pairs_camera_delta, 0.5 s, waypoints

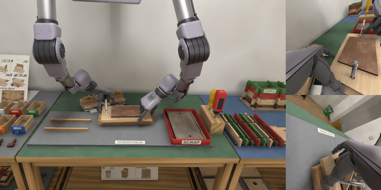R 12 111 1062, -30 69 66, -74 27 -62, 63, tips 15 -8 124, 25 95 126, 5 45 64, -12 43 57, -28 39 51. L -201 68 1132, 21 96 16, -61 26 -75, 61, tips 14 6 124, 25 -95 126, 5 -44 64, -12 -43 57, -28 -40 51. Base. Camera 1467, 5 -90 -44

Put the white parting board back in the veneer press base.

R: position x=+1 y=-10 z=-5 grip=-1 thumb thumb_x=+0 thumb_y=+3 thumb_z=+0 index index_x=+0 index_y=+2 index_z=+0 middle middle_x=+0 middle_y=-1 middle_z=+10 ring ring_x=+0 ring_y=-2 ring_z=+8 little little_x=+0 little_y=-2 little_z=+8 | L: position x=+0 y=-10 z=-4 grip=+1 thumb thumb_x=+1 thumb_y=-1 thumb_z=+0 index index_x=+1 index_y=-3 index_z=+0 middle middle_x=+0 middle_y=+1 middle_z=+10 ring ring_x=+0 ring_y=+3 ring_z=+9 little little_x=+0 little_y=+2 little_z=+8 | base forward=+0 left=+0 turn_left=+0.0
